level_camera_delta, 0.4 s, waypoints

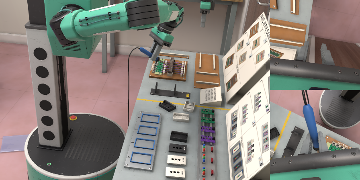R 98 712 1452, -36 92 -17, -44 0 90, 16. L 368 687 1801, 0 100 0, 16 0 99, 32. Base. Camera 1621, 2 52 85, 100 -3 0

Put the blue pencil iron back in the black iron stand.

R546543443512547451491 L500500500 B500500500
